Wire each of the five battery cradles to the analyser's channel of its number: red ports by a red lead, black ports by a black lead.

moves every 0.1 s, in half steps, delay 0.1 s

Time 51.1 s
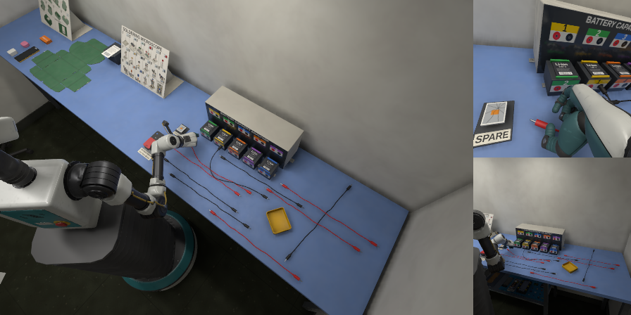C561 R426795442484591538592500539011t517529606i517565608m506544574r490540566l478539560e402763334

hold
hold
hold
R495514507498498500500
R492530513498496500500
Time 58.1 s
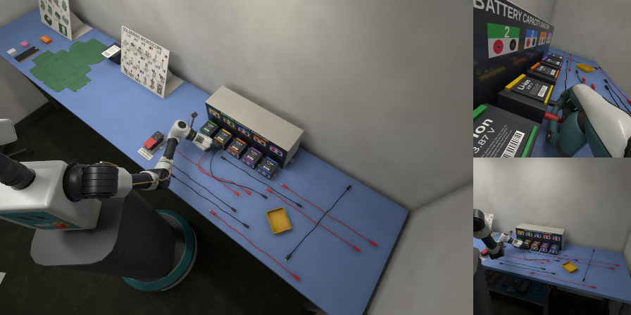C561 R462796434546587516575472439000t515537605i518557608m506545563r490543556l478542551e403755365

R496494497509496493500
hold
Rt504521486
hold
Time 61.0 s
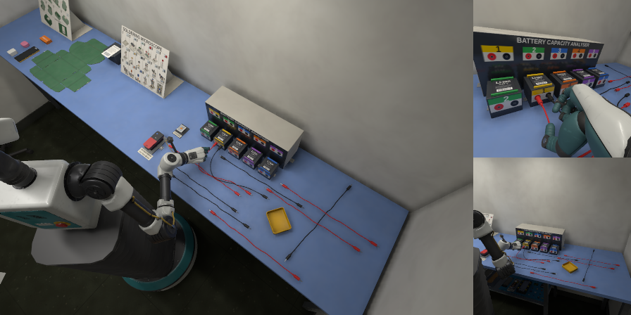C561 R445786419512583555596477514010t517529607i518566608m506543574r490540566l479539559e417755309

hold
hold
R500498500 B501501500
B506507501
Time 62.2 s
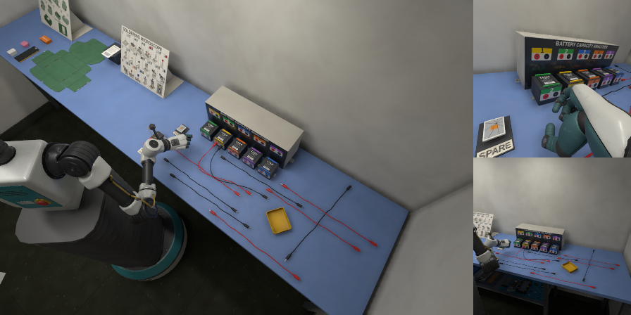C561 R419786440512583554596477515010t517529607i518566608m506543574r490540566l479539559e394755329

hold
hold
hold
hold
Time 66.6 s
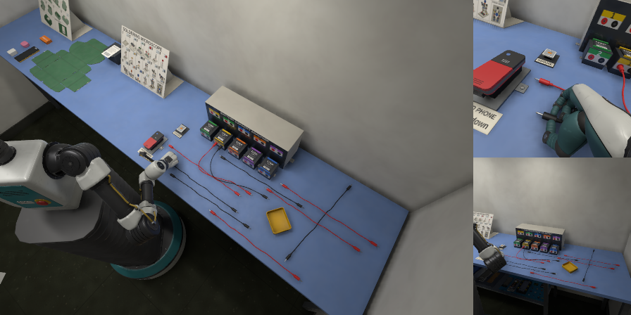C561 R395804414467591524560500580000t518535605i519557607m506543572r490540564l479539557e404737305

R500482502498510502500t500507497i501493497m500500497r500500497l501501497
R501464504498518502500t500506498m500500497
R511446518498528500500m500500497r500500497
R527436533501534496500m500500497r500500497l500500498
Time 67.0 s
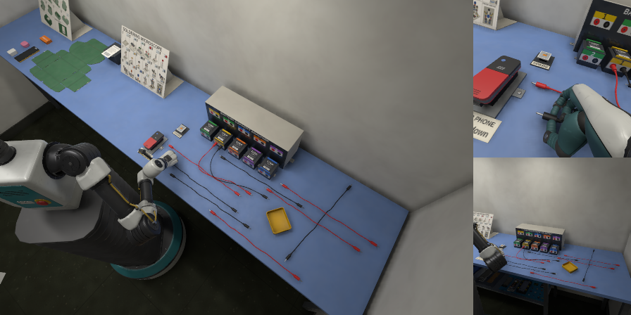C561 R396799414469591526567502575000t518535606i519557607m506543569r490540561l479540554e405737305

R547430545505546495500t501507496m500500497l500500498
R561436545507556495500t501509495i502491495m500500497r500501498
R570450541507562497500t501511494i502489494l500501499
R573464535506562499500t502512494i503488493m500501498r499501499l500501499
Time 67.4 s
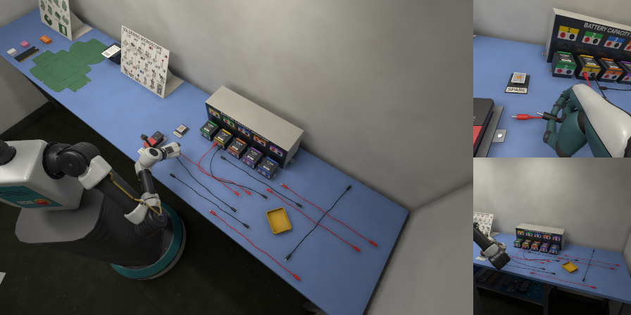C561 R407786423482591538588498548000t518535605i519557607m506543565r491541558l479540552e410738312

R574482529506562501500t502514493i503487492r499501499
R573496525507562505500t502515492i503485491l500501499
R571508523507564507500m500501499r500501499
R567516522505564509500r500501499
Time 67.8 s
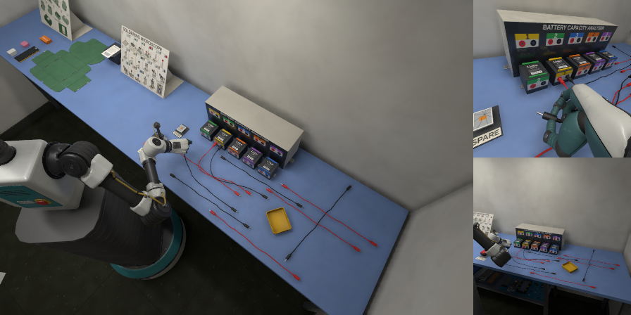C561 R425784429500588547600500500000t518535606i519557607m506544563r490542557l478542551e412744327

R561528521502562513500r500502499
R557536522502560514500
R549542521499558516500t502513493i502487492
R541540521497552518500t502514492i502486491
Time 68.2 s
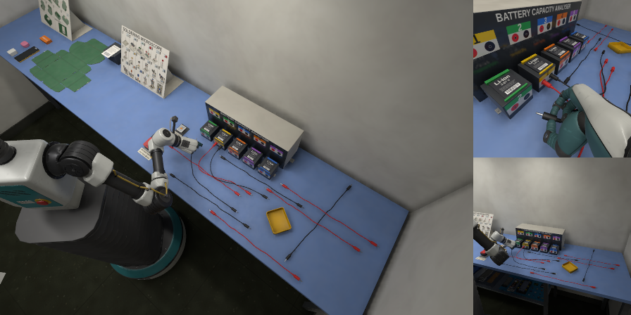C561 R438791433511588546590511458001t518535606i519557608m506545563r490543556l478542551e408750342

R532530526495542515500t502515491
R524520526496532513500i503485491
R511508518499518508500
R503500507500508502500t502511494i502489493
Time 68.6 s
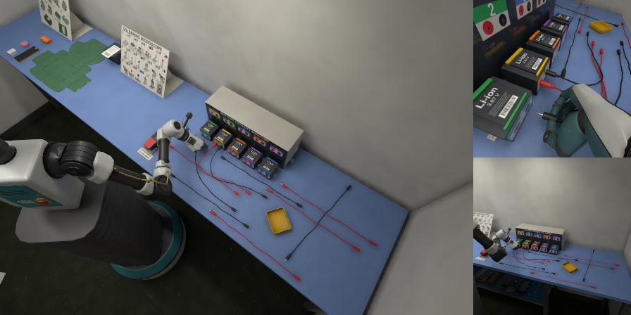C561 R443796438512590541577518438001t518535605i519556607m506545563r490543556l478542551e406752354

Rt501506497i501493496m500500499r500500499
hold
hold
Ri501493496
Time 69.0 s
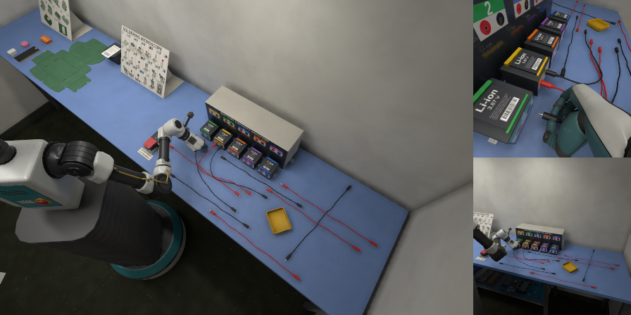C561 R444796438513590541576517437001t518535606i519557608m506545562r490543555l478542551e406752355

hold
R503496505497498504500
R510494510495496505500
R512494512
R508498512
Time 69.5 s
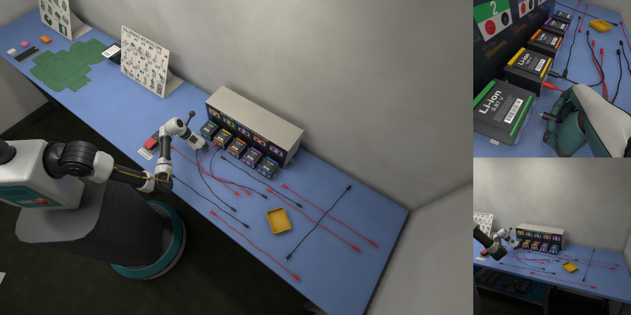C561 R445796439510592539577518438001t518535606i519557608m506545562r490543555l478542551e408751357

R505498509498500500500
R503496509
R501496504
R500498502
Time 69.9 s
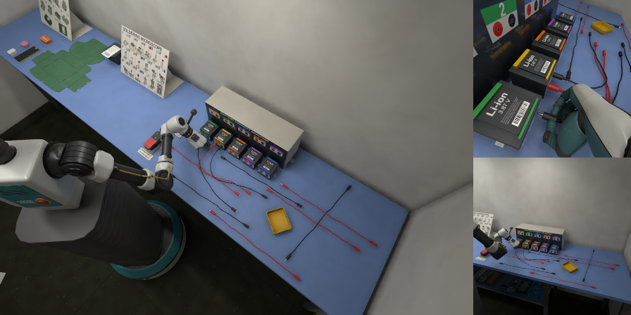C561 R446796441510592538577517438001t518535606i518557608m506545562r490543555l478542551e407751359

hold
hold
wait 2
R498496502502500498500t501509496i502491495m500500501r500500501
R497494504505502497500i502490494
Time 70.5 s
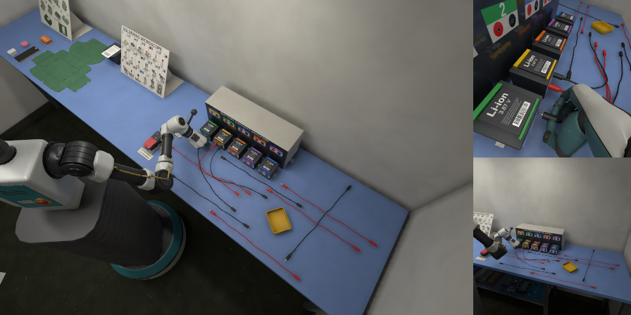C561 R447796441510592538577517438001t518535606i519557608m506545562r490543555l478542551e407751359

R499494506505502497500t501511495i502489494
R501496508
R502496511t501512494i502488493
R504496513t502514493i503486491
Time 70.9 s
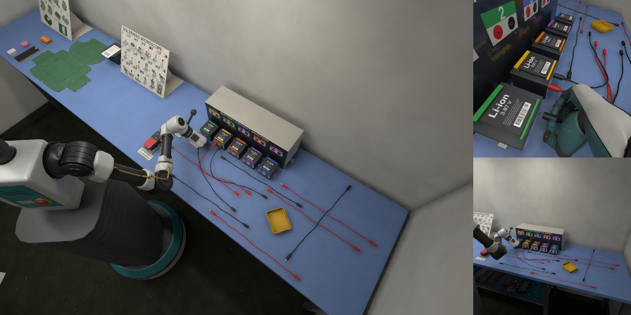C561 R447796442512591540576517438001t518535606i519557608m506545563r490543556l478542551e406751359

R504494515t502516492i502483489
R503492517t502517490i499480485r500500499
R504494515t504519489i503478484
R505494517t506521487i505477482
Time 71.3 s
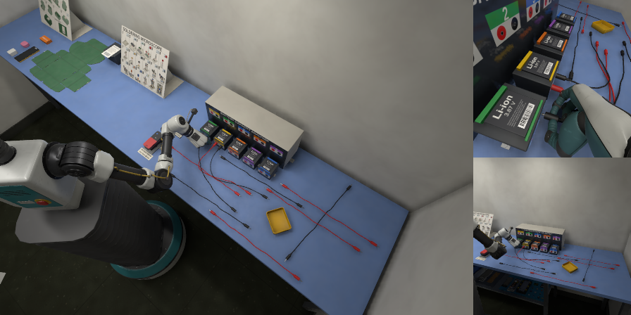C561 R448796443512591540576517438000t516536605i519558608m506545563r490543556l478542551e406751361

R507492519
R508492522
R508492524
R506490521
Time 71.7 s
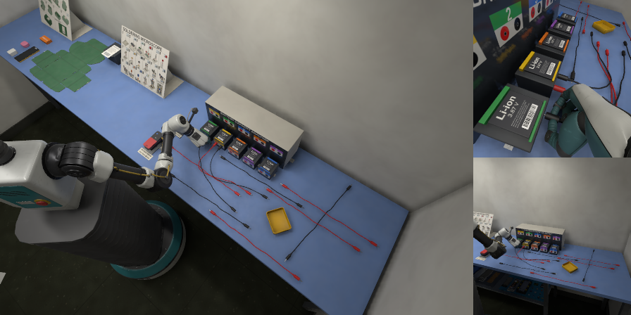C561 R449796444512591540576517438000t516537605i518557608m506545563r490543556l478542551e405751363

R507490519t505521486i505477484
R505490517503498496500
R501492508507498493500
R494494497512500490500
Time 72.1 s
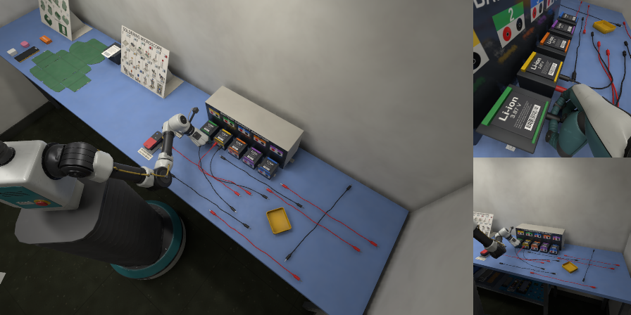C561 R449796445512591540576517438000t515537605i518558608m506545563r490543556l478542551e405751363

R494494497512500492500
hold
hold
Rt503517490i504482488
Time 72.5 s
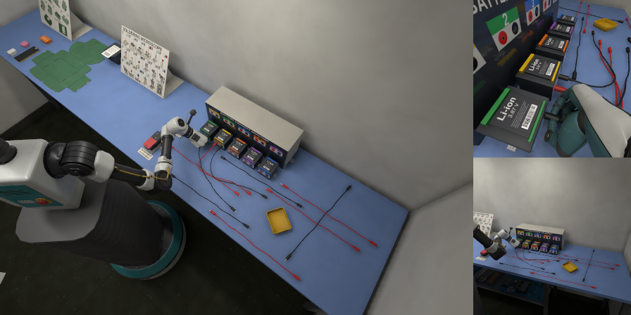C561 R449796444517587546577518439000t516537605i519557608m506545563r490543556l478542551e405752359

Rt501506497i501493497
Rt500499500i500501500
Rt500497500i500503500
Rt500494501i500504499
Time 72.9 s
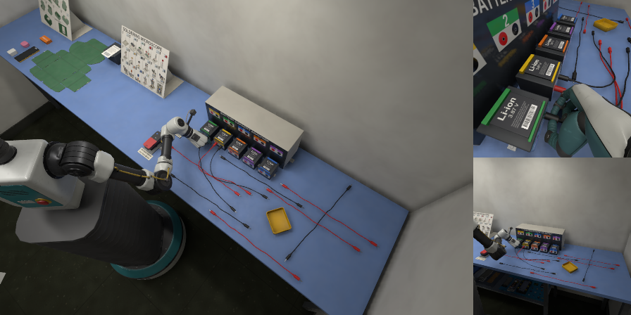C561 R448796444517587546577518439002t516536606i518560609m506545563r490543556l478542551e405752359

R498496500t501491501i500507498m500499505r500498504l500499504
Rt501495500i499506498m500499506r500499504l500499503
Rt501498500i499503499m500500506r500498507l501498506
R498496498m500500506l500500503
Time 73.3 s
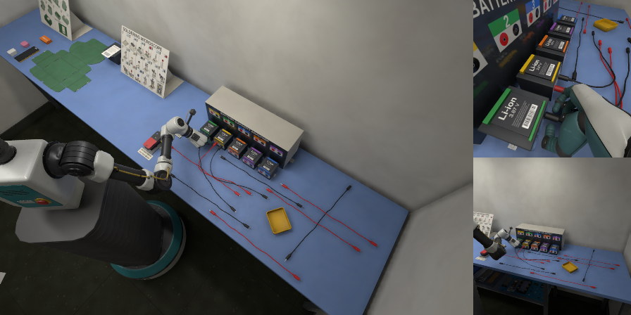C561 R448796445517587546577518439012t517528606i518567607m506544568r490541559l478541554e405752359

R494484489499488496500i500498500m500500505r500500504l500500503
R487470480495474493500m500499504r500500502l500500502
R474466477493458491500r500500502
R459470479491446492500
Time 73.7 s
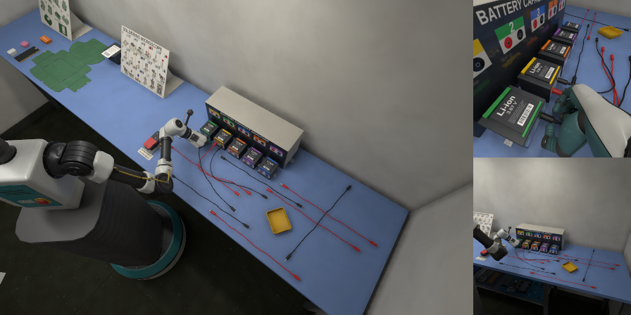C561 R447792442514588546584514448011t517529606i518565607m506543573r490541564l478540558e408751354

R446478482489438492500r500500502l500500501
R437482487489434494500
R428490492491432494500
R426494493492432497500l501499501
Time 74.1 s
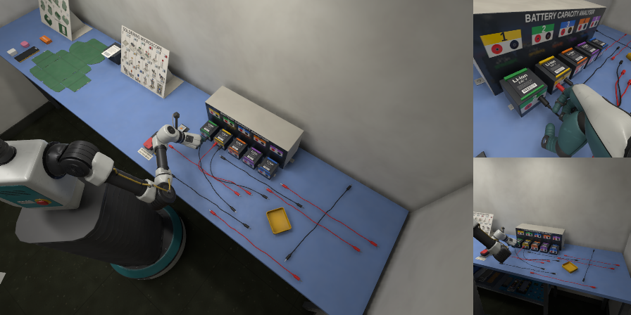C561 R433788438497591542600506495010t517529606i518565607m506543574r490541566l478540559e414745338

R422496493492432497500
R418498494494432497500
R416502493498432498500
R414506491502432500500
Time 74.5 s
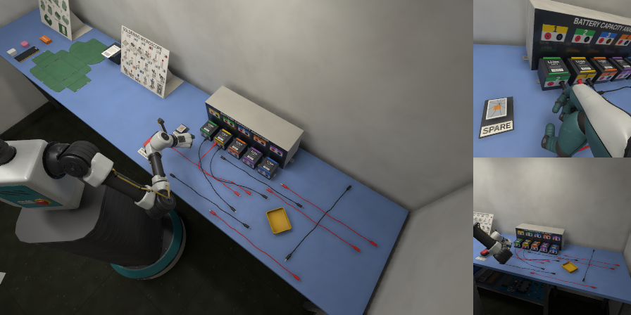C561 R419788436483592534593504536010t517529606i518565607m506543574r490541566l479539560e415743332

R419512490504434501500
R427522489506438499500
R453532492506452499500
R478536496506468499500
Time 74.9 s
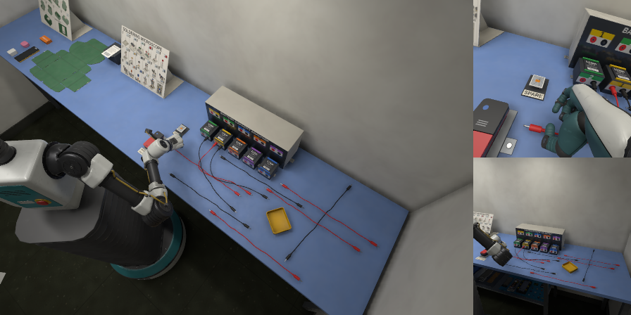C561 R403792433470592526568502573010t517529606i518565607m506543574r490541566l479539560e414741324

R494526501
R499510504500494500500
hold
R498498502500500500500
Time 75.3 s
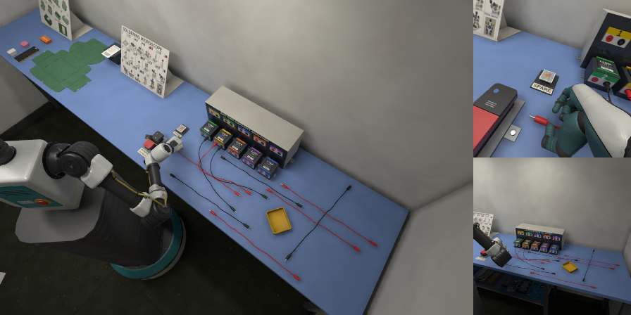C561 R402796433467591524560500580010t517529606i518565607m506543574r490541566l479539560e413741322

hold
hold
R490512508
R483528515500502500500
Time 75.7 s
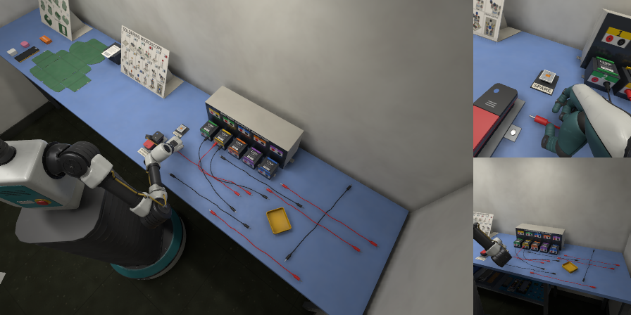C561 R401797433467591525560500580010t517529606i518565607m506543574r490541566l479539560e411743322

R483534515
R488528508
R495518503
hold
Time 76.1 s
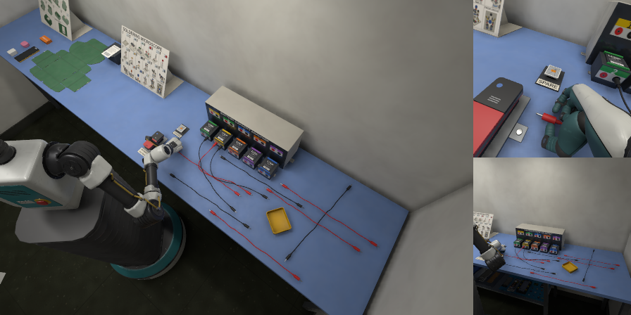C561 R399803435467591525561500579010t517529606i518565607m506543574r490541566l479539560e402749323

hold
hold
hold
Rt500505500i500496500
hold
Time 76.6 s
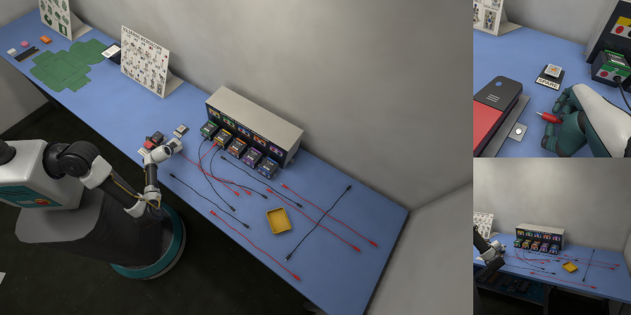C561 R399803435467591525561500579010t517529606i518565607m506543574r490541566l479539560e402749324

Ri501495500
Ri501495500
Rt500501500
Rt500498500i500495500
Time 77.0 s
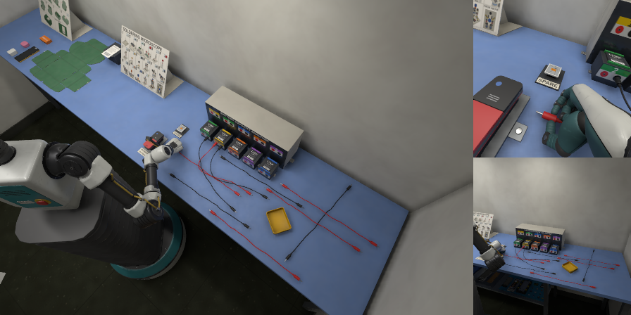C561 R399803435467591525561500579002t518533606i519559608m506543574r490541566l479539560e402749323

Rt500501499i500498499r500500499
Rt501508495i502492495m500500498r500500497l500500498
Rt502515492i503488492m500500497
Rt501511495i502491495m500500497r500500497l501500497
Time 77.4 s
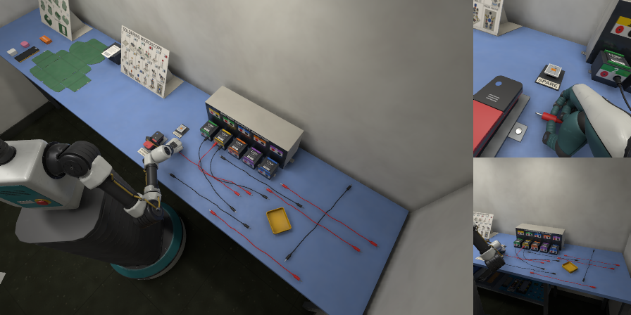C561 R399803435467591525561500579001t518534605i519557607m506543573r490541565l479539559e402749323

R498488502498506498500t501505498i501495497m500500497r500500497l501501497
R498474500497518495500i501496498m500500497
R507454505499534494500t500504498m500500497r500500497l500500498
R522436514502546490500m500500497r500500497l500500498
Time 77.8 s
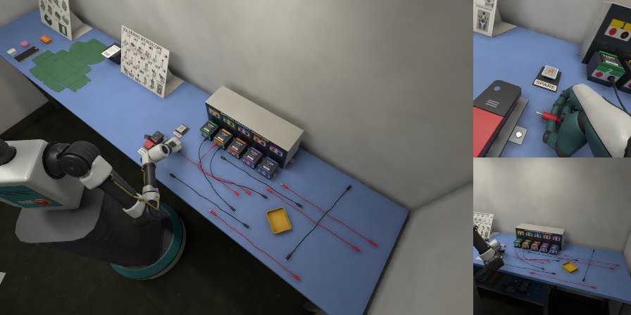C561 R400800435471592526567500574001t518535605i519557607m507543569r490541561l479540555e401750323

R539430519506554489500t500507497i501492496m500500497l500500498
R554436518506562489500t501509496i502490495m500500497r499501497l500501498
R561452513506566489500t501511495i502489494m500500497l500501498
R564468507506566491500t501512494i502487493m500501498
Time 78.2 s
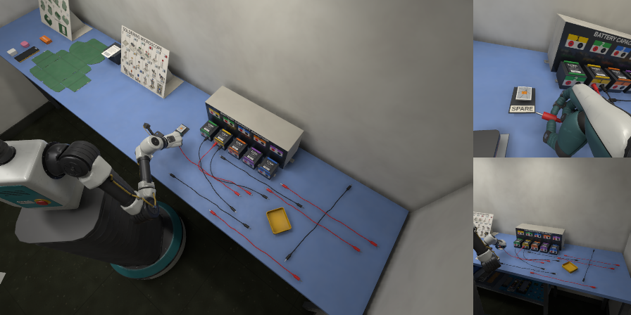C561 R411787439494592538593491537000t518535605i520557607m507543565r490541558l479540553e394755331

R562484503505566493500t502514493i502486492r500501498l500501499
R561496500503568492500t502516492i502485491m500501499l500501499
R557512500502568490500m500501499r500501499
R553524499500570490500r500502499
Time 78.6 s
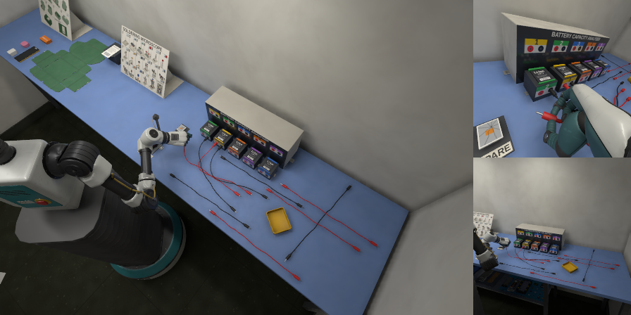C561 R425786439517591539598486490000t518535606i519557607m507545563r490542556l478542551e390759343

R549534500498566489500
R542540505494564487500
R534538514492558486500t502514493i502486492
R526528525492546486500t502515492i502485491
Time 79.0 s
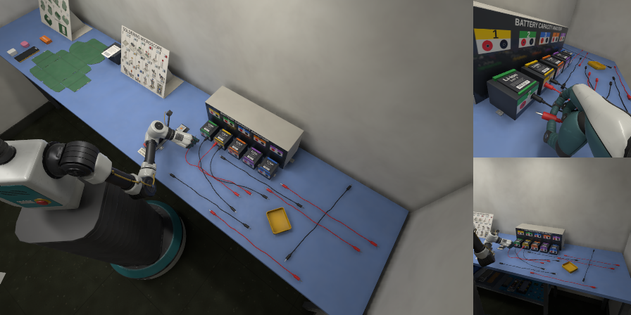C561 R434793439537589526585478453001t517535606i519557608m507545563r490543556l478542551e386761356

R516514523495530491500t502510495i502489494
R506504511497514495500t501506497i501493496m500500499
hold
R498498498t502507496
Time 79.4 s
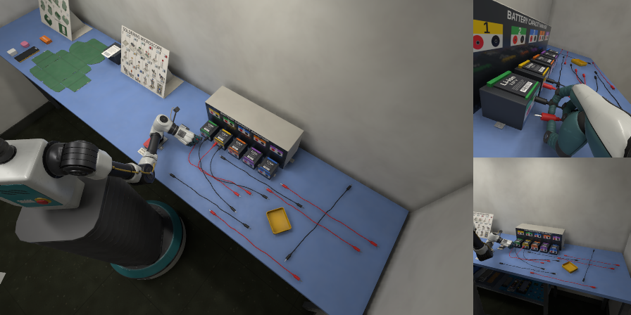C561 R438796442546588515574472439001t517535606i520556608m507545562r490543556l478542551e382759372

hold
hold
hold
R503496505495496503500
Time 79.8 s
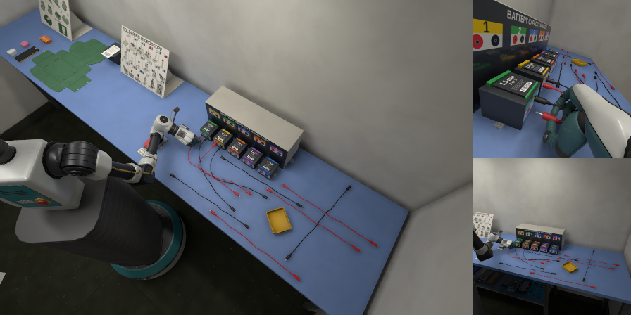C561 R438796442545588515574472439001t518534606i519556608m507545562r490543556l478542551e382759372

R511498508491492507500
R512496510493492507500
R508496510
R505496509
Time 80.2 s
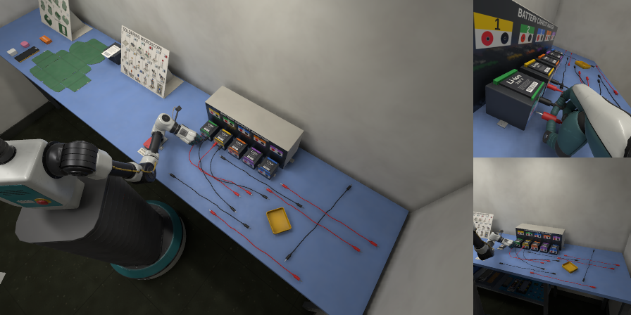C561 R439796444541590513578473443001t518534606i519556608m507545562r490543556l478542551e384758373

R505498507
R503496505
R500496502
hold
